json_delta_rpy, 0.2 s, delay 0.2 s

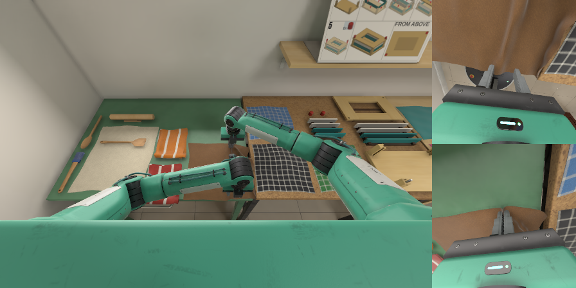R 613 -79 794, 1 0 -100, 0 -100 0, 3. L 354 -80 818, -1 0 -100, 1 -100 0, 44. Base. Head 0 55. Camera 127 -1 1506, 57 0 -82, 0 -100 0

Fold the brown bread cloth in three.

{"right": {"grip": 0.04}, "left": {"position": {"x": -0.1, "y": -0.1, "z": -5.6}}}
